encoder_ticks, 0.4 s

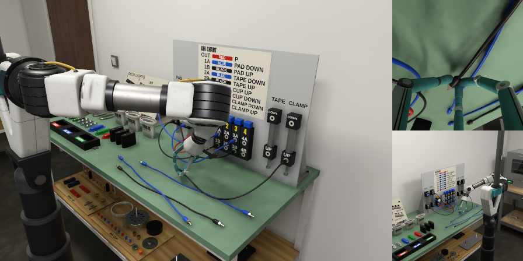R joints 89 55 -115 110 104 -44 -129, 506 -149 37, -3 49 -87, -99 10 9, 8, tips 0 -16 199, 6 6 197, -4 5 198. Torso joints 494. Base. Camera -223 -933 668, 67 63 -38, 69 -72 1
3063,2672,740,3301,3231,1543,575,8,0,-16,199,6,6,197,-4,5,198,494,0,0,2048

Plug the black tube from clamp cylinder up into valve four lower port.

3086,2678,738,3313,3243,1530,581,4,0,6,191,-4,-7,191,3,-12,192,494,0,0,2048
